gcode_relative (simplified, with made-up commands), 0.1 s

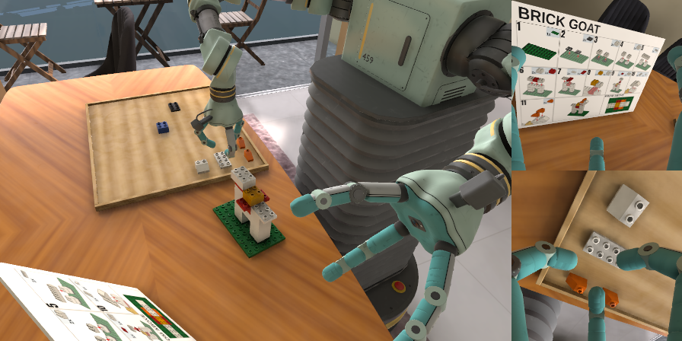R 436 -139 805, 0 0 -100, -8 -100 0, 42, tips 0 -29 133, 25 15 132, -25 14 132. L 539 398 1049, 92 -2 -39, 30 -57 76, 142, tips 0 82 147, 71 -41 147, -71 -41 147. Base. Camera 718 524 1345, -38 -66 -65, -88 47 4

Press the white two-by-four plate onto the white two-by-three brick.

T1 G91 G1 X0.1 Y-0.4 Z-2.5 A0.0 B0.0 C0.0 S42.3
